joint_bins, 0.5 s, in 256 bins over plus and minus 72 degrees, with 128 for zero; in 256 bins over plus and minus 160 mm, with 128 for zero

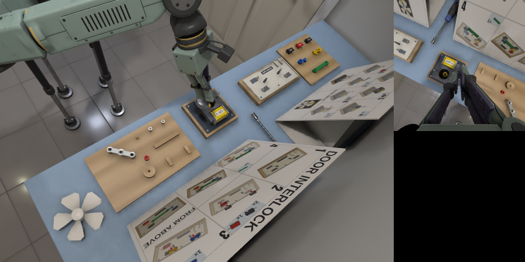R joints 18 108 -73 95 -88 87 43, 721 327 160, 34 24 -91, 61 -79 2, 4. Torso joints 591. Camera 979 96 642, -32 31 -90, 42 89 16

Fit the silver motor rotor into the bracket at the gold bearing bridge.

121 124 123 130 126 122 125 0 128
